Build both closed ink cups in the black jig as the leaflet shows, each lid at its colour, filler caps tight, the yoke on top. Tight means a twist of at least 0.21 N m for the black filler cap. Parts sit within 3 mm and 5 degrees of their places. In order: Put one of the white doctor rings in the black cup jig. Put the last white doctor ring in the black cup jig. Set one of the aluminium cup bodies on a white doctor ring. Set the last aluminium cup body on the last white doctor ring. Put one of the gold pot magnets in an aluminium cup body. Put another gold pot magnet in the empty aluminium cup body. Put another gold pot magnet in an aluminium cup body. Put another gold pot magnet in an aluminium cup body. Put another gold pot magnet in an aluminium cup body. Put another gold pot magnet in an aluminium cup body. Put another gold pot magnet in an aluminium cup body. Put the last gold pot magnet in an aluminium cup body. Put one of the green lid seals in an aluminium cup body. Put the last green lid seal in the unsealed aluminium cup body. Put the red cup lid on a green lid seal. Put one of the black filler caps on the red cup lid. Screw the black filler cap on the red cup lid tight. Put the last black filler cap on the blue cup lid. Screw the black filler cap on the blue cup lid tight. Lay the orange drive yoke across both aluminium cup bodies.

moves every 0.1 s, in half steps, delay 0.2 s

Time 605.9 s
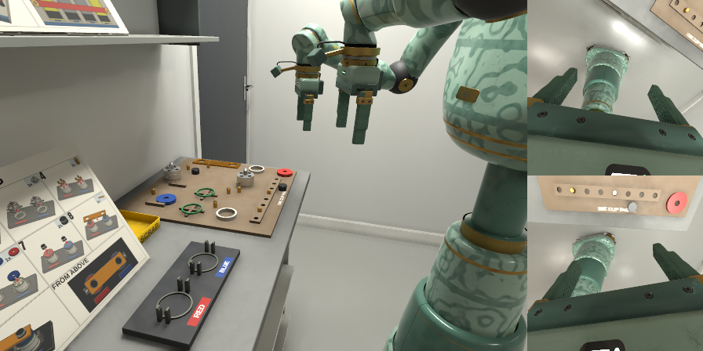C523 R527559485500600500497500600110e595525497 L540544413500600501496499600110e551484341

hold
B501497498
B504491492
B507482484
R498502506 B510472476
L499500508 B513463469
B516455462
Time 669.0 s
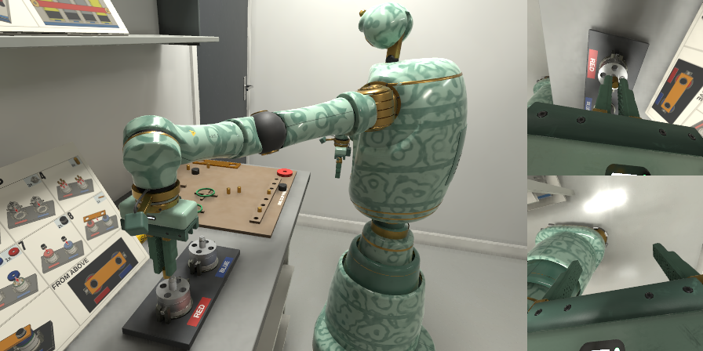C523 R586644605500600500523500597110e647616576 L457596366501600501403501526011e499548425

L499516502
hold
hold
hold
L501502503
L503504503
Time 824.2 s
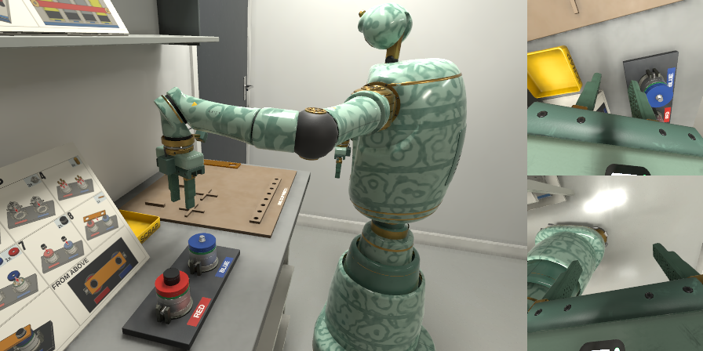C523 R586644605500600500523500597110e648616578 L452592425500600499577500437043e519541401

L485502613502480501500
L486500611501480498500
L488500612501480498500
L488500612502480501500
L488500612501478503500
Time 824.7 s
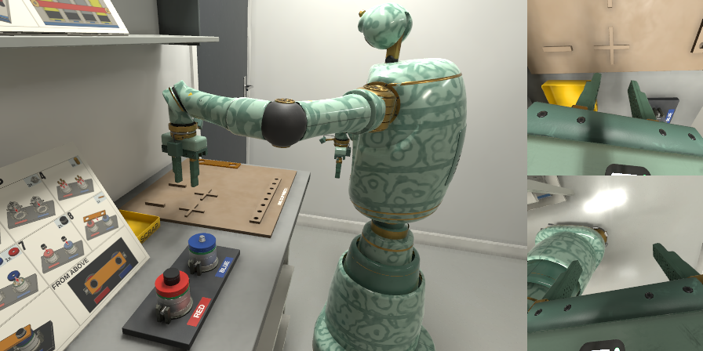C523 R586644605500600500523500597110e648616578 L448592457500600499589500454043e506539414

L486498611500478500500
L486498611500480500500
L485500613502480501500e464488591
L486500611501480503500
L486500611501480503500
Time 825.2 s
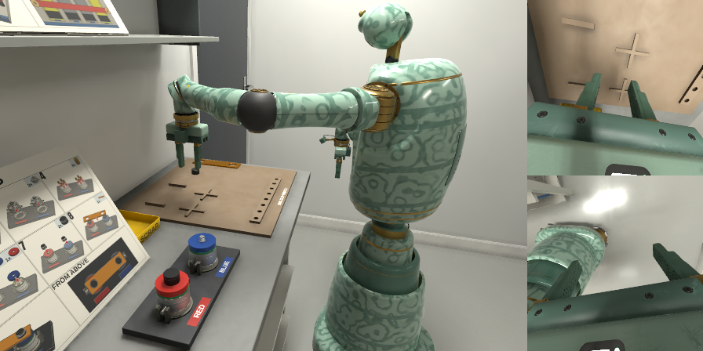C523 R586644605500600500523500597110e648616578 L444592487501600499596499472043e494538434

L486504611501480503500
L487510609502480501500
L486524605500480500500
L487538599499480502500
L491552574501482503500
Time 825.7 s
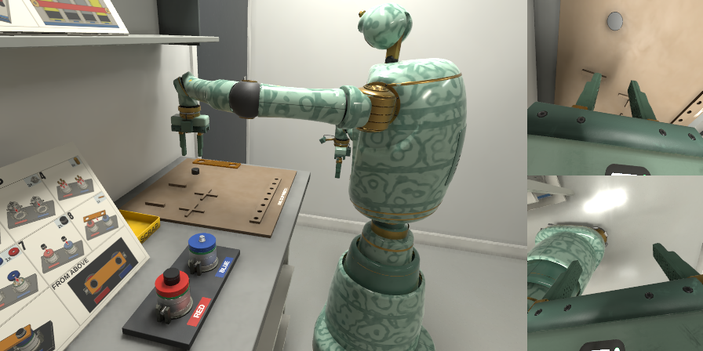C523 R586644605500600500523500597110e648616578 L441594516501600500599499490043e488537461

L494560545501486503500
L495552517501492503500
L496538505501496503500
L498518499
hold
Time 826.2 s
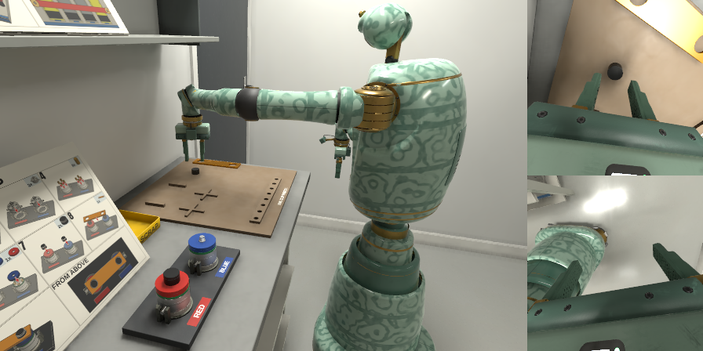C523 R586644605500600500523500597110e648616578 L439606533501600500600499504043e490544482

hold
hold
hold
L501516498
L503532497
L503538499
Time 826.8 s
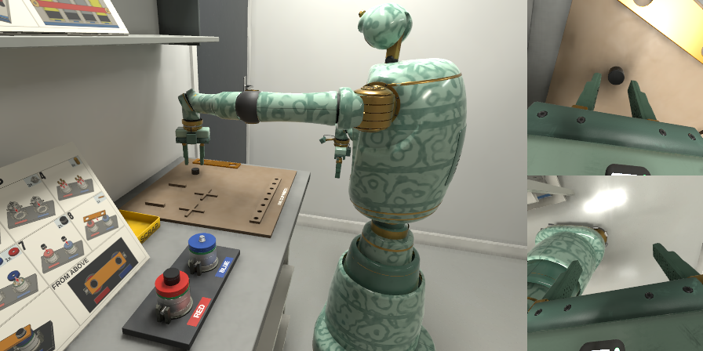C523 R586644605500600500523500597110e648616578 L439609533500600500600500505043e490546482

L503530499
L502516501
L500506500
hold
hold
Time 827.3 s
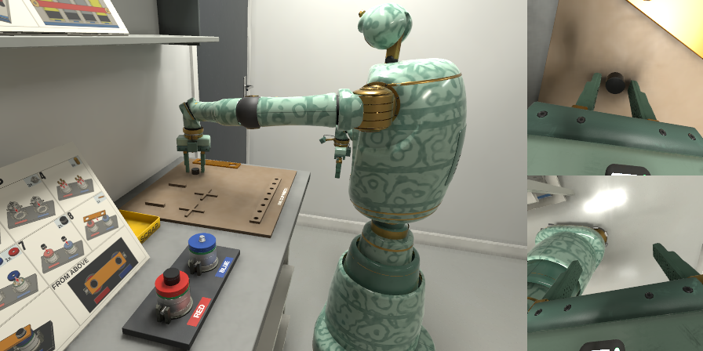C523 R586644605500600500523500597110e648616578 L439616532500600500600500505043e491550482

hold
L503500499500500500460
L503500499500500500460
L500500500500500500460
hold
L500498500
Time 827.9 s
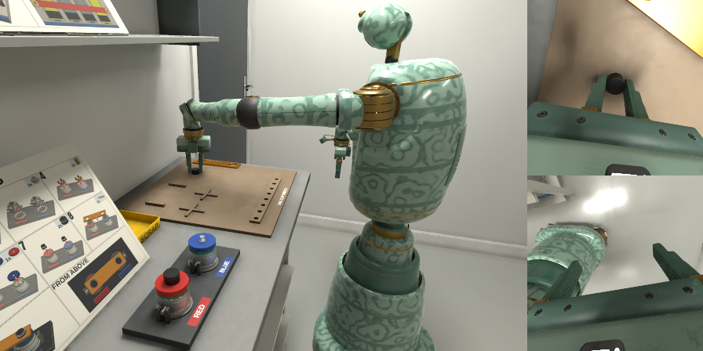C523 R586644605500600500523500597110e648616578 L439617532500600500600500505027e491550482

hold
hold
L501482498500498500500
L502462496500494500500e494472489
L506440481500484500500e489456465
L510430461500474500500
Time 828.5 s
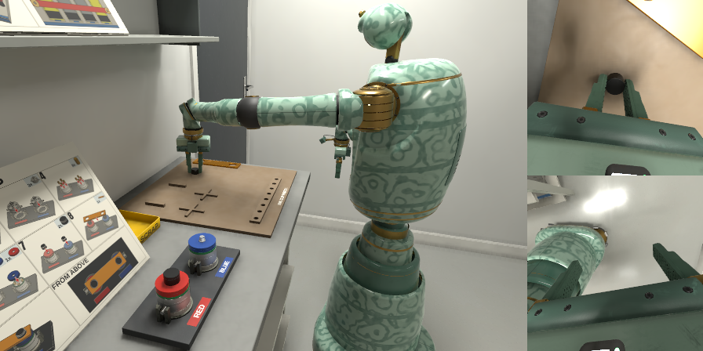C523 R586644605500600500523500597110e648616578 L439615532500600500600500505027e491549482

L516434431501466498500
L521448409501462498500
L525464393499460497500
L526474387499460497500
L526484387499460497500
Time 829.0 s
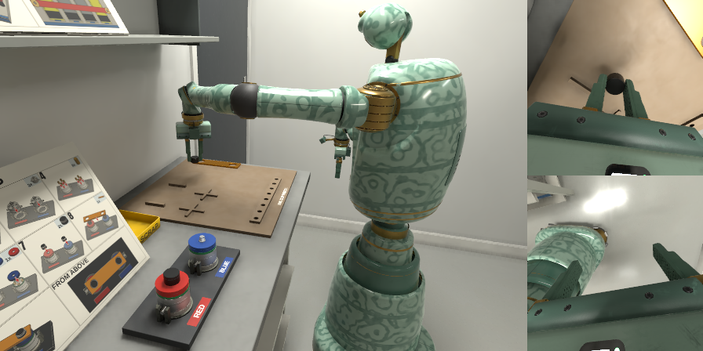C523 R586644605500600500523500597110e648616578 L441600520499600501596501528027e488538464

L526490387499460497500
L526492387499460497500
L526492387499460497500
L527492385501460498500
L527492385500460500500
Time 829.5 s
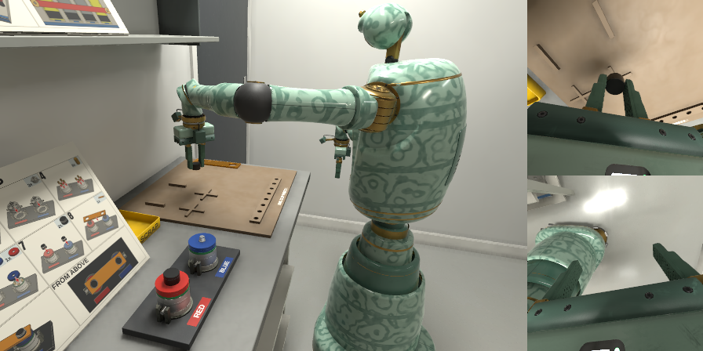C523 R586644605500600500523500597110e648616578 L448596491499600500580501560027e494535435

L526492387498460499500
L524492386499460497500
L524492386499460497500
L525492385498460499500
L526492387498460499500
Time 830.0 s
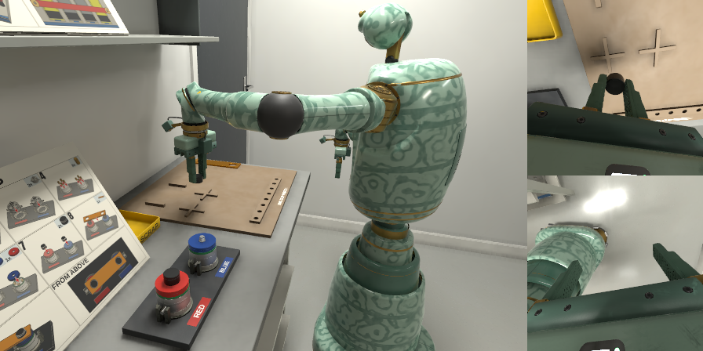C523 R586644605500600500523500597110e648616578 L454594462500600500554500584027e507536412

L524492386498460499500
L524492386498460499500
L524492386498460499500
L525492385500460500500e559526468
L523494388498462499500e553528477
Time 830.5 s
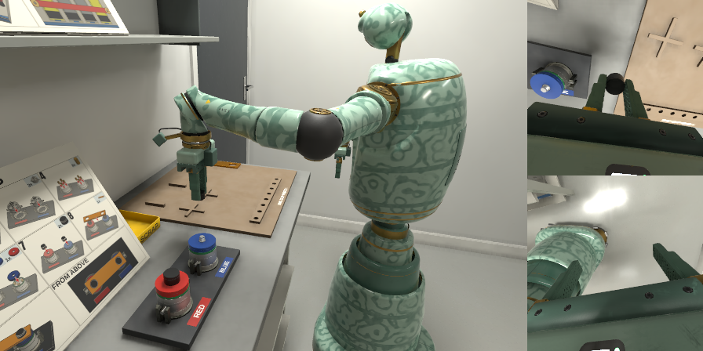C523 R586644605500600500523500597110e648616578 L460592433500600500521500598027e524542398

L522500396498464499500
L520506411498468499500
L515518439498476499500
L506524470497486501500
L502522490497494501500
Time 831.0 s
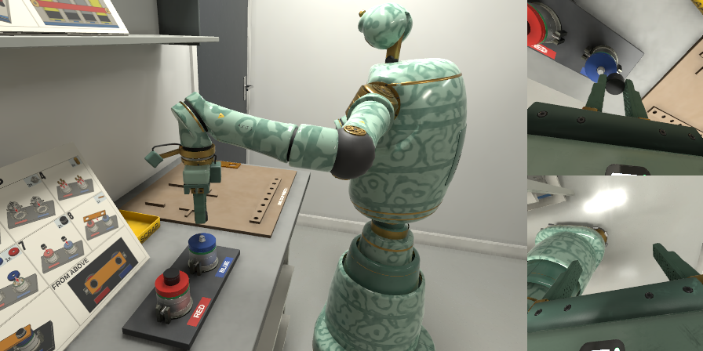C523 R586644605500600500523500597110e648616578 L466591406500600500489500599027e536547392

L501514498
hold
hold
hold
L501500498
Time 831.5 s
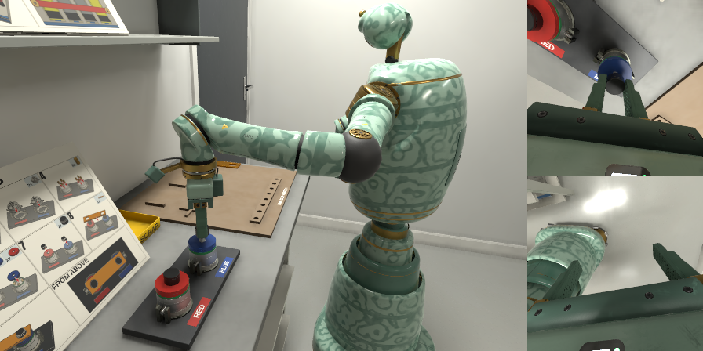C523 R586644605500600500523500597110e648616578 L467596402500600499482501598027e538548391

L499502497
L499504497
L500506500
L502508501
L502510501
L500508500
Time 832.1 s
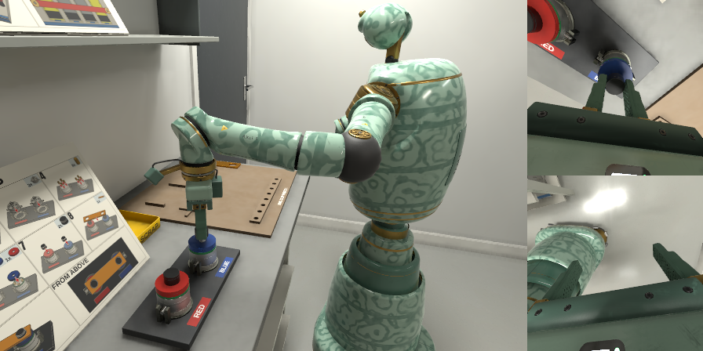C523 R586644605500600500523500597110e648616578 L466597402500600499482501598027e538548391

L500506500
hold
L501504498500500500500
hold
hold
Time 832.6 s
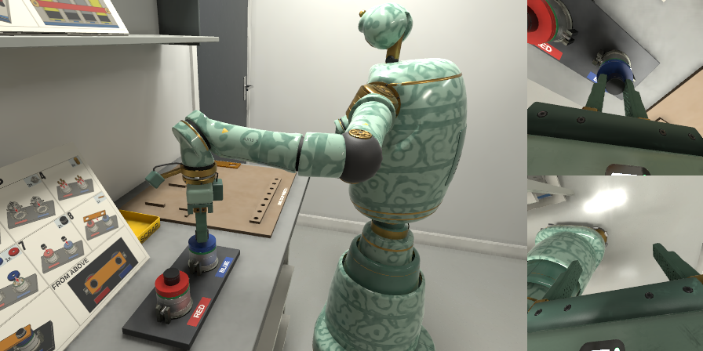C523 R586644605500600500523500597110e648616578 L466598402500600499482500598027e538549391

L501502498498542499500
L501502498500584500500e499510502
L501502498500604500500
L501502498500606500500
L501502498498608499500e497512503
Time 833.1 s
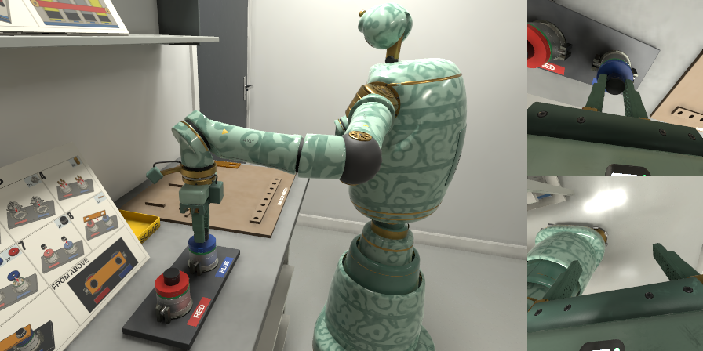C523 R586644605500600500523500597110e648616578 L466598402500600500519500598027e538549391

L501502498500608500500
L501502498500608500500
L499502497500606500500e497510503
L499502497500606500500
L499502497500606500500
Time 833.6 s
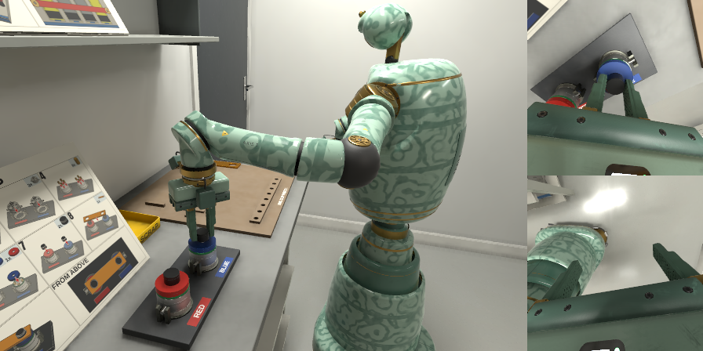C523 R586644605500600500523500597110e648616579 L466598402500600500591500541027e538551391

L500502500500608500500e501514503
L498502499500608500500
L498502499502606501500
L498502499502606501500e498516504
L497502501502608501500
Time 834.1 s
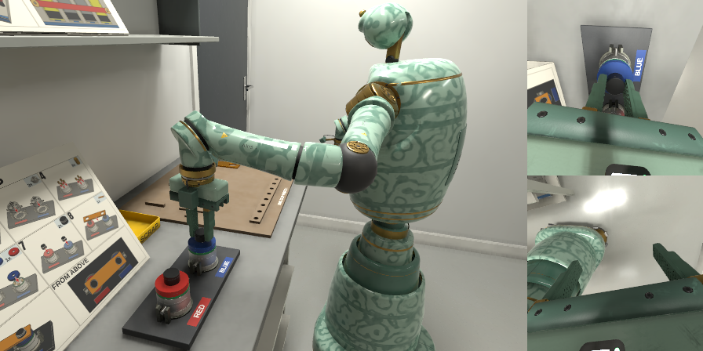C523 R586644605500600500523500597110e647616578 L466598401500600499591499458027e537554392

L497502501500608500500
R500498500 L499502502502606501500
L499502502502606501500e505498498
L499502502502606501500
L499502502502600501500
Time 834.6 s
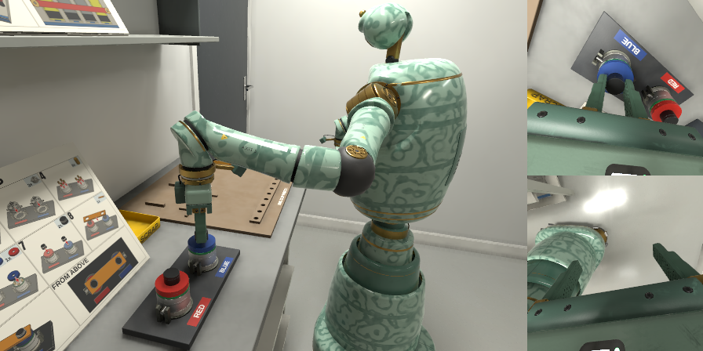C523 R586643605500600500523500597110e648616578 L466598401500600499509499400027e537556393

L499502502502564501500
L499502502500526500500
hold
hold
L499502502502500501512
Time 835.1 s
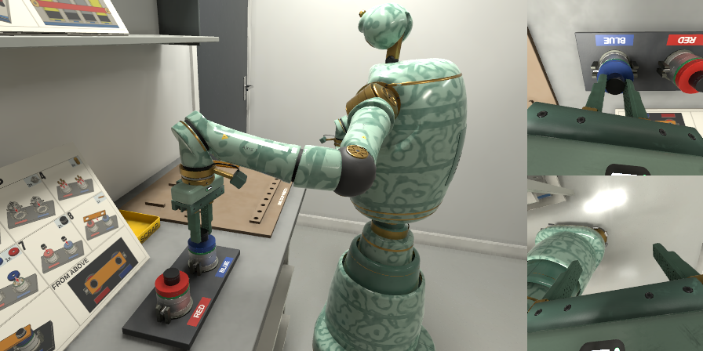C523 R586643605500600500523500597110e648616579 L466598401500600499454499411027e537556392

hold
hold
hold
L500498500500474500500
L501498498500430500500e501494498
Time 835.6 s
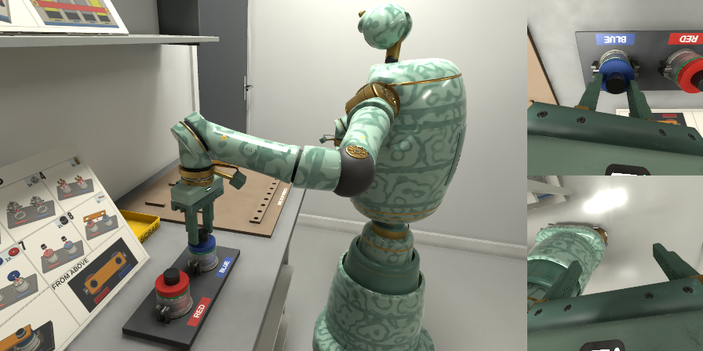C523 R586643605500600500523500597110e648616579 L466599402500600500453499412039e537556393

L503498499500398500500
L503496499500386500500e503490497
L503496499498384499500
L501496498498384499500e501488498
L501498498500384500500
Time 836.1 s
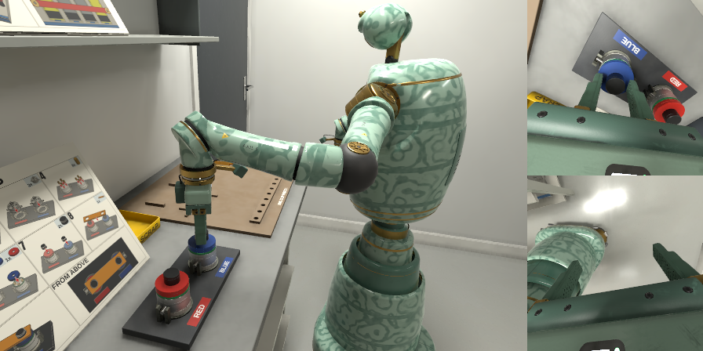C523 R586643605500600500523500597110e648616579 L466598401500600500525500403039e538554392

L500498500500386500500
L502500501500384500500e501492498
L502498501500384500500
L500498500500384500500
L500498500498384499500e500492500
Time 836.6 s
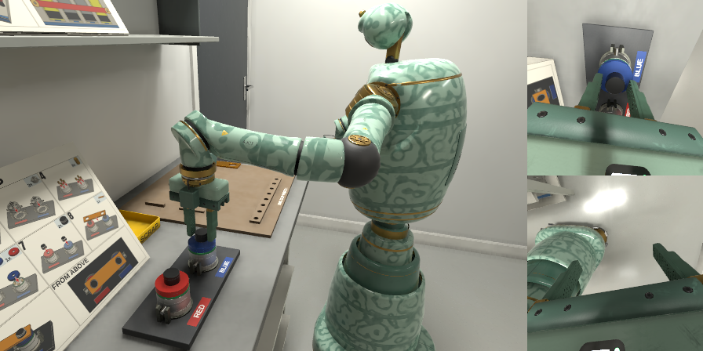C523 R586643605500600500523500597110e648616578 L466598401500600500596500472039e538551391

L500500500498384499500
L500500500500384500500
L500500500500384500500e503492499
L500498500500384500500
L500498500500384500500
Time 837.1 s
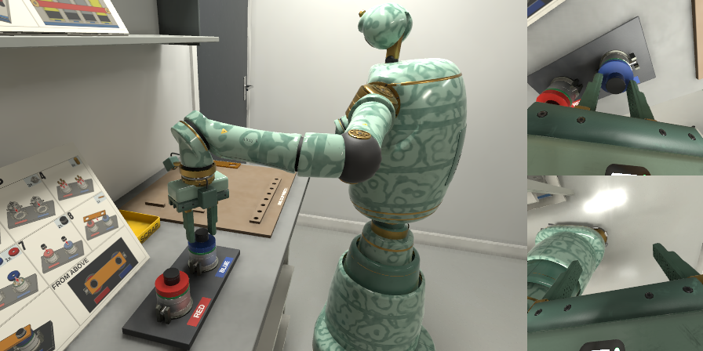C523 R586643605500600500523500597110e648616578 L466598401500600500573500569039e538549391

L502500501500384500500e500494500
L502500501500384500500
L500500500500384500500
L500500500498386499500e499494502
L500498500498384499500
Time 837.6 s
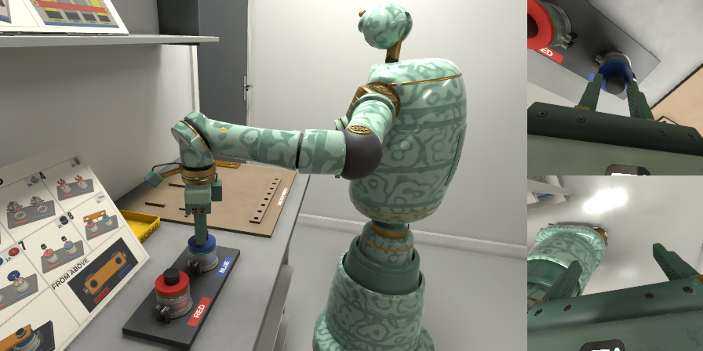C523 R586643605500600500523500597110e648616578 L466598402500600500477500597039e538547391

L500498500499384502500
L503500499499384502500e503494497
L502500501500384500500
L500498500500384500500
L500498500500410500500e501498498
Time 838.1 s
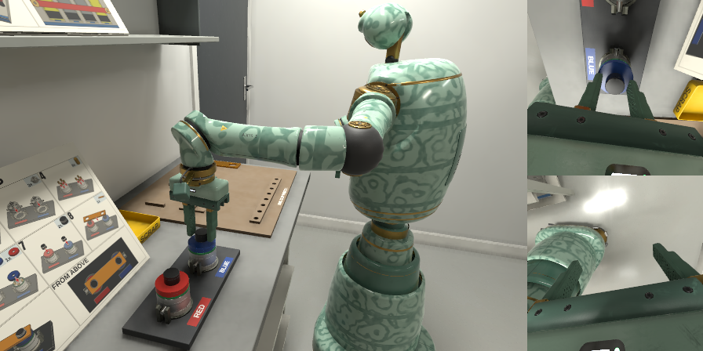C523 R586643605500600500523500597110e648616578 L466599402500600499405500530039e538545391

L500498500500454500500
hold
L500500500
hold
L502500501499500502461
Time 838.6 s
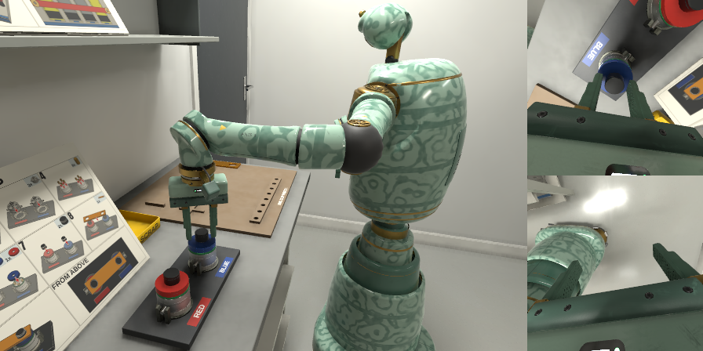C523 R586643605500600500523500597110e648616578 L466598402500600500402500478039e538544391

L503498499
L501498498500524500500
L499500497500570500500
L500500500500604500500e501506498
L500502500500614500500
L500502500501616498500e500508500
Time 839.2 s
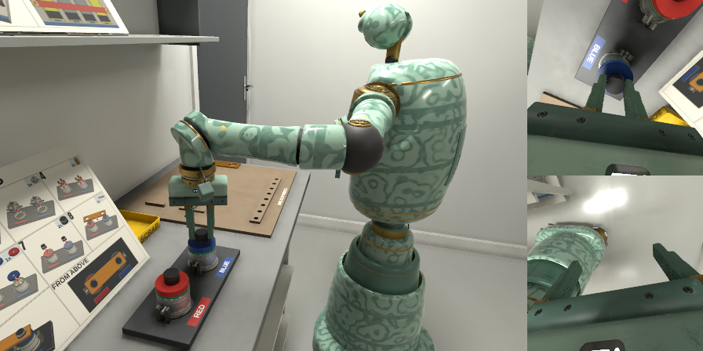C523 R586643605500600500523500597110e648616578 L466598402500600499400500500027e538544391

L500502500501616498500
Re501500503 L500502500500616500500e499512502
L500504500500616500500
L500504500500616500500
L500504500500616500500e499508502
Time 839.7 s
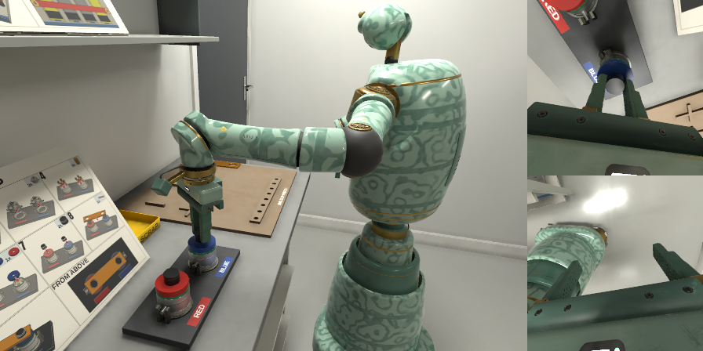C523 R586643605500600500523500597110e648616579 L466598402500600500449500586027e538546391

Re500498496 L500504500498616499500
L500504500498616499500e497510503
L500504500500616500500
L500504500500616500500
L500504500500616500500e499510502
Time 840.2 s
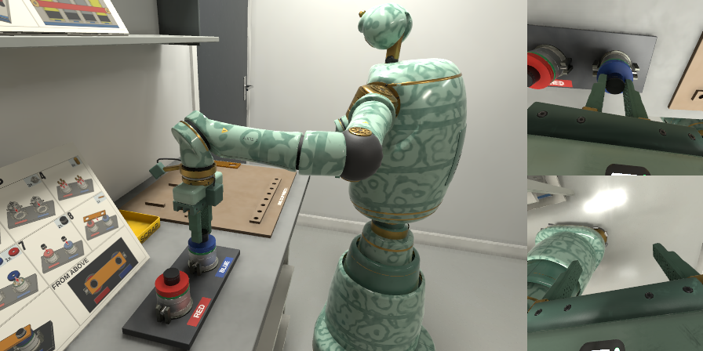C523 R586643605500600500523500597110e648616579 L466598402500600500548501588027e538548391

L500504500500616500500
L500504500500616500500e497514503
L500504500500616500500
L500504500500616500500
L500504500500616500500e504514502
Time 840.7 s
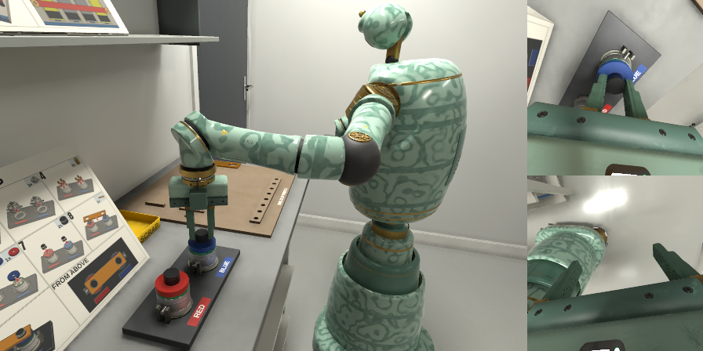C523 R586643605500600500523500597110e648616579 L466599401500600500600500503027e538550391

L500504500502616501500
L500504500502616501500
L500504500500616500500e501516503
L500504500500616500500
L500504500503616499500
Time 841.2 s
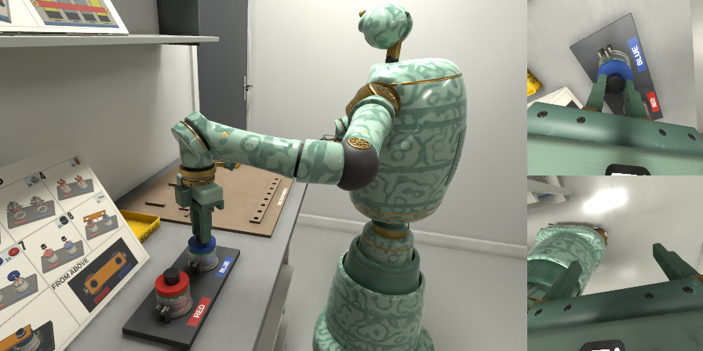C523 R586643605500600500523500597110e648616579 L466599401500600499553500415027e538553392

L502504501503616499500e501514503
L502504501500590500500
L500502500500546500500
hold
hold
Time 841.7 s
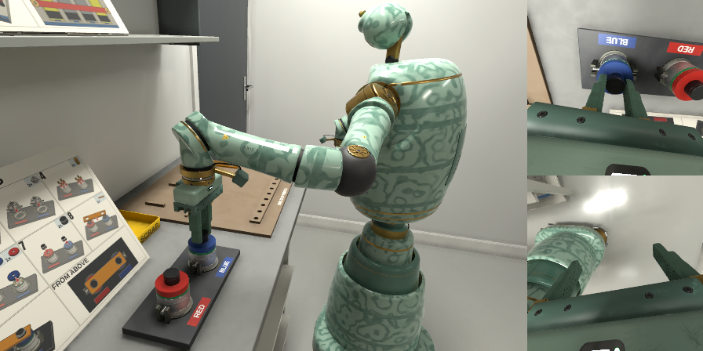C523 R586643605500600500523500597110e648616579 L466599401499600499459499409027e538556392

L500502500500500500512
hold
hold
hold
L502500501502492501500
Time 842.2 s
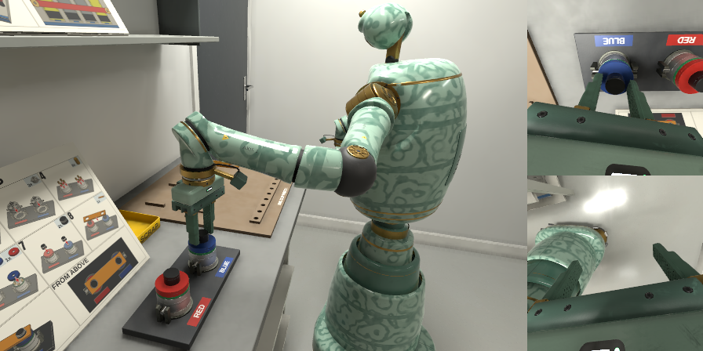C523 R586643605500600500523500597110e648616579 L466599401500600499453499412039e537556392

L503498499500454500500
L503498499500410500500e501494498
L501496498500388500500
L500498500500384500500
L500498500500384500500e503488497
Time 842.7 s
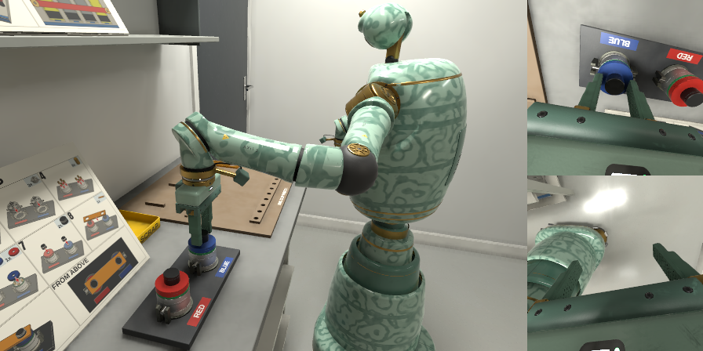C523 R586643605500600500523500597110e648616579 L466599401500600499483499401039e538555392

L500498500500384500500
L500498500500384500500e501490498
L500498500498384499500
L502498501498384499500e498490499
L502500501500384500500
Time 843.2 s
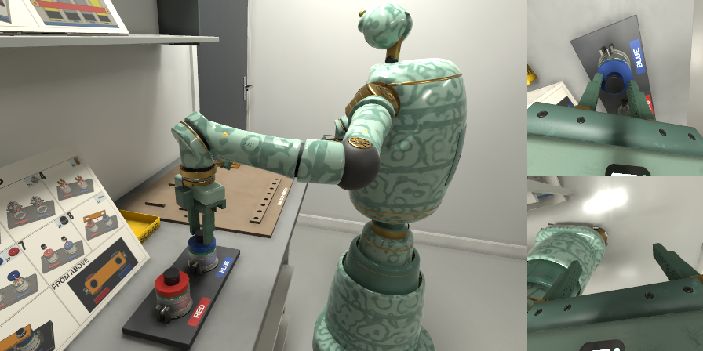C523 R586643605500600500523500597110e648616579 L466599401500600500569500428039e538552391

L499500502500386500500e500496500
L500500500500384500500
L499498502500384500500
L500498500500384500500e498490499
L500498500500384500500
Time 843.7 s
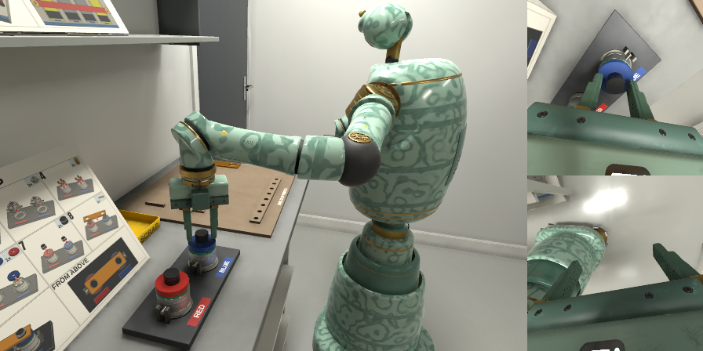C523 R586643605500600500523500597110e648616579 L466599401500600500594500534039e538550391

L500500500500384500500
L502500501500386500500e500494500
L502498501498384499500
L500498500500384500500
L500500500500384500500e502494501
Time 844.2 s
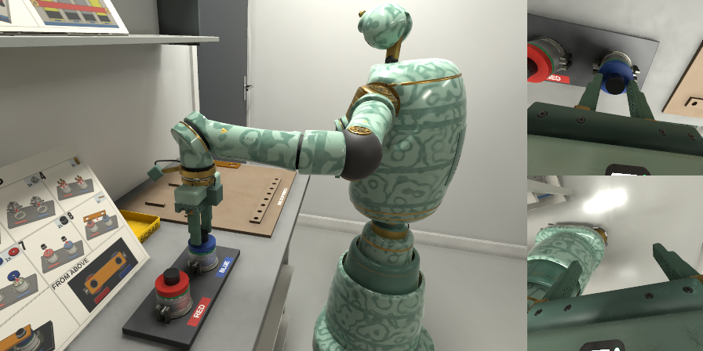C523 R586643605500600500523500597110e648616579 L466599401500600500519500598039e538547391

L501500498500384500500
L501498498500384500500
L500498500500384500500e501494498
L500498500499384502500
L500500500498384499500
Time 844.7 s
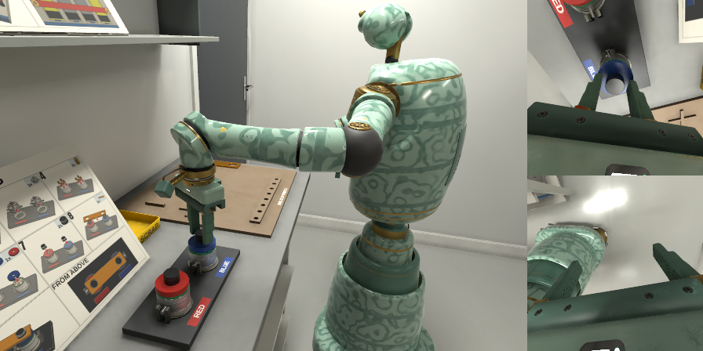C523 R586643605500600500523500597110e648616579 L466599401500600500425500566039e538545391

L503500499500392500500e499498497
L502498501500430500500
L500498500
hold
L500500500500500500461
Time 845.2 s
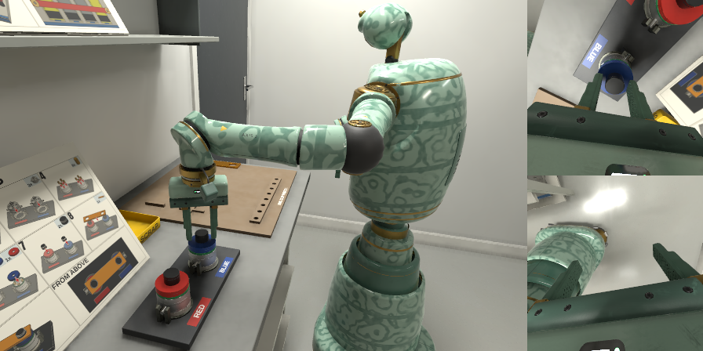C523 R586643605500600500523500597110e648616579 L466599401500600500402500480039e538544391

hold
hold
hold
L500498500500508500500
L500500500500546500500
